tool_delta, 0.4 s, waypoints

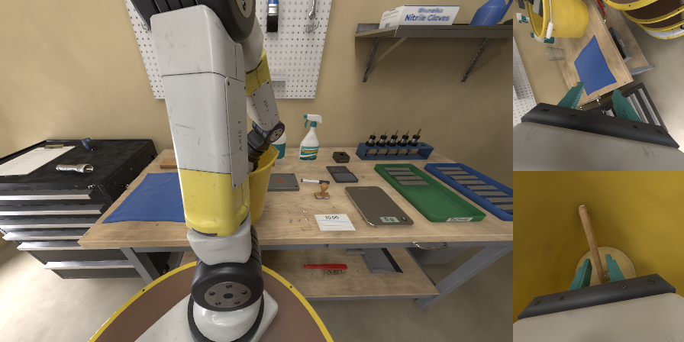R -103 396 494, -53 85 1, 1 0 100, 32. L -599 220 267, 40 72 57, -57 68 -46, 64. Camera 521, 0 56 83, 100 0 0

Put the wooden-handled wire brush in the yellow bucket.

R595498371500483500500 L500500500
